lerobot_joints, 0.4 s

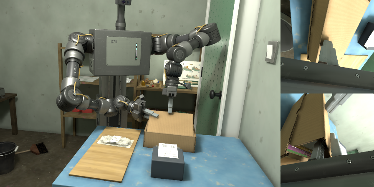R joints 49 16 -115 110 63 -42 -41, 483 63 940, 78 60 -18, 34 -16 93, 15. L joints 106 23 -120 119 -55 -12 63, 494 135 973, 24 -14 -96, 84 -47 27, 0. Torso joints 789. Base. Camera 1446 -423 1329, -90 37 -24, 37 93 5
{"right_j1.pos": 48.8, "right_j2.pos": 15.8, "right_j3.pos": -114.5, "right_j4.pos": 110.1, "right_j5.pos": 63.2, "right_j6.pos": -41.8, "right_j7.pos": -41.3, "right_grip.pos": 14, "left_j1.pos": 105.9, "left_j2.pos": 22.5, "left_j3.pos": -120.0, "left_j4.pos": 119.2, "left_j5.pos": -55.0, "left_j6.pos": -12.5, "left_j7.pos": 63.2, "left_grip.pos": 0, "t1.pos": 788.9, "forward.pos": 0.0, "left.pos": 0.0, "turn_left.pos": 0.0}

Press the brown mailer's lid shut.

{"right_j1.pos": 45.0, "right_j2.pos": 21.5, "right_j3.pos": -115.2, "right_j4.pos": 117.5, "right_j5.pos": 68.3, "right_j6.pos": -37.8, "right_j7.pos": -48.6, "right_grip.pos": 17, "left_j1.pos": 105.8, "left_j2.pos": 22.6, "left_j3.pos": -120.1, "left_j4.pos": 119.2, "left_j5.pos": -55.0, "left_j6.pos": -12.5, "left_j7.pos": 63.2, "left_grip.pos": 0, "t1.pos": 789.5, "forward.pos": 0.1, "left.pos": 0.0, "turn_left.pos": 0.0}
